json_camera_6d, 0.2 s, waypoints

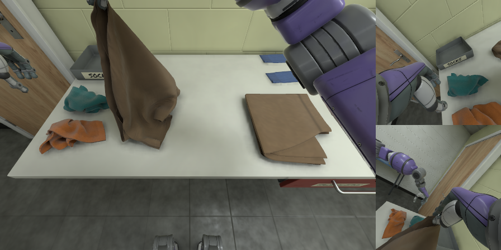R -165 -231 261, -39 45 81, -89 -41 -20, 0, tips 15 37 125, 22 52 126, 3 52 126, -13 47 122. L -462 -127 417, 0 57 82, 27 79 -55, 47, tips 15 -15 124, 21 -78 126, 4 -78 125, -12 -78 122. Base. Head 0 55. Camera 1259, 0 -57 -82
{"right": {"position": [-0.165, -0.231, 0.261], "rotation": [-0.237, 0.797, -0.556, -0.892, -0.405, -0.201], "gripper": 0.000, "thumb": [0.015, 0.037, 0.125], "index": [0.022, 0.052, 0.126], "middle": [0.003, 0.052, 0.126], "ring": [-0.013, 0.047, 0.122]}, "left": {"position": [-0.462, -0.127, 0.417], "rotation": [0.964, -0.218, 0.151, 0.265, 0.789, -0.554], "gripper": 0.047, "thumb": [0.015, -0.015, 0.124], "index": [0.021, -0.078, 0.126], "middle": [0.004, -0.078, 0.125], "ring": [-0.012, -0.078, 0.122]}, "base": [0.000, 0.000, 0.000], "head": [0.001, 0.958]}

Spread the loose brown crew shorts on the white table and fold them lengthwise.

{"right": {"position": [-0.148, -0.212, 0.278], "rotation": [-0.212, 0.800, -0.561, -0.907, -0.374, -0.191], "gripper": 0.000, "thumb": [0.021, 0.080, 0.101], "index": [0.018, 0.026, 0.112], "middle": [0.005, 0.039, 0.118], "ring": [-0.013, 0.047, 0.122]}, "left": {"position": [-0.461, -0.128, 0.419], "rotation": [0.946, -0.266, 0.184, 0.324, 0.775, -0.543], "gripper": 0.048, "thumb": [0.014, -0.015, 0.125], "index": [0.021, -0.078, 0.126], "middle": [0.004, -0.078, 0.125], "ring": [-0.013, -0.078, 0.122]}, "base": [0.000, 0.000, 0.000], "head": [0.002, 0.958]}
